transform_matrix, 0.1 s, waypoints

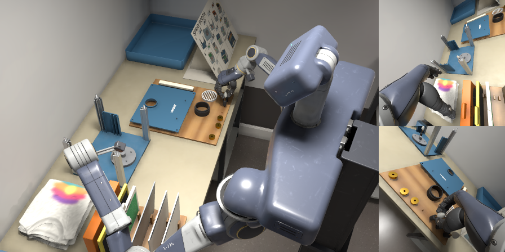R 452 -532 883, 0 0 -100, 89 46 0, 11, tips 15 32 124, 23 56 125, 6 59 125, -10 41 58, -21 40 52. L 571 187 1082, 0 0 -100, -77 63 0, 96, tips 15 12 123, 21 -106 124, 4 -106 125, -13 -107 122, -28 -104 102. Base. Camera -48 700 2055, 34 -61 -72, -88 -48 0
right matrix: -0.460 0.888 0.001 0.452 0.888 0.460 0.002 -0.532 0.001 0.002 -1.000 0.883; gripper: 0.011; thumb: 0.015 0.032 0.124; index: 0.023 0.056 0.125; middle: 0.006 0.059 0.125; ring: -0.010 0.041 0.058; little: -0.021 0.040 0.052
left matrix: -0.635 -0.773 -0.004 0.571 -0.773 0.635 0.000 0.187 0.003 0.003 -1.000 1.082; gripper: 0.096; thumb: 0.015 0.012 0.123; index: 0.021 -0.106 0.124; middle: 0.004 -0.106 0.125; ring: -0.013 -0.107 0.122; little: -0.028 -0.104 0.102
base: 0.000 0.000 0.000

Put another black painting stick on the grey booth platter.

right matrix: -0.453 0.891 0.002 0.454 0.891 0.453 0.002 -0.524 0.001 0.003 -1.000 0.909; gripper: 0.000; thumb: 0.015 0.039 0.122; index: 0.023 0.053 0.124; middle: 0.006 0.056 0.124
left matrix: -0.628 -0.778 -0.003 0.571 -0.778 0.628 -0.001 0.188 0.003 0.001 -1.000 1.082
